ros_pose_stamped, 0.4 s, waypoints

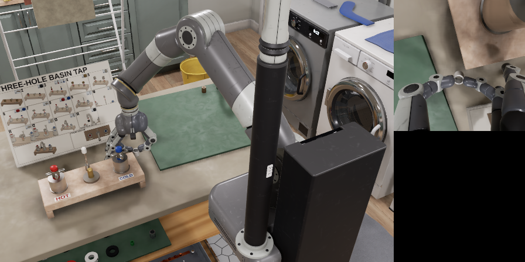R 603 231 35, 0 0 -100, 33 94 0, 16, tips 0 -22 159, 30 101 174, 0 18 160, -30 101 173. Base. Camera -586 558 1054, 71 -35 -61, -45 -89 -2
pose: {position: {x: 0.6026, y: 0.2310, z: 0.0353}, orientation: {x: 0.168, y: 0.986, z: 0.001, w: 0.001}}
gripper: {position: 0.0160}
thumb: {thumb_x: 0.0000, thumb_y: -0.0217, thumb_z: 0.1585}
index: {index_x: 0.0303, index_y: 0.1013, index_z: 0.1737}
middle: {middle_x: 0.0000, middle_y: 0.0176, middle_z: 0.1600}
ring: {ring_x: -0.0303, ring_y: 0.1007, ring_z: 0.1734}
base: {forward: 0.0000, left: 0.0000, turn_left: 0.000}

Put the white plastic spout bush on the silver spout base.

pose: {position: {x: 0.5927, y: 0.2511, z: 0.1193}, orientation: {x: 0.107, y: 0.994, z: -0.001, w: -0.001}}
gripper: {position: 0.0014}
thumb: {thumb_x: 0.0000, thumb_y: -0.0100, thumb_z: 0.1522}
index: {index_x: 0.0303, index_y: 0.0973, index_z: 0.1751}
middle: {middle_x: 0.0000, middle_y: 0.0010, middle_z: 0.1512}
ring: {ring_x: -0.0303, ring_y: 0.0943, ring_z: 0.1764}
